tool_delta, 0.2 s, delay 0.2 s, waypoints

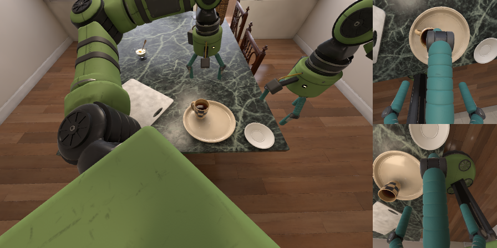R 291 312 244, 0 100 0, 72 0 -69, 102. L 74 304 411, 11 99 7, 93 -13 34, 102. Camera 600, 0 86 52, 100 0 0

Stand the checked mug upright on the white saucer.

R500500500500500500501 L503503496500503497500
